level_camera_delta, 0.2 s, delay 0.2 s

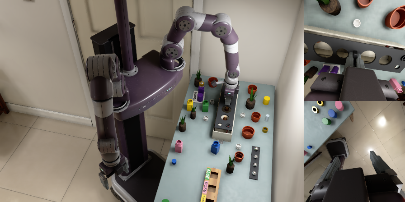R -201 1156 719, 0 100 0, -71 0 -70, 94. L 357 1300 1270, 0 100 0, -27 0 -96, 11. Base. Camera 2210, -3 71 71, 100 5 0

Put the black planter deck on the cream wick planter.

R500500500 L500510500500500500489 B500500500
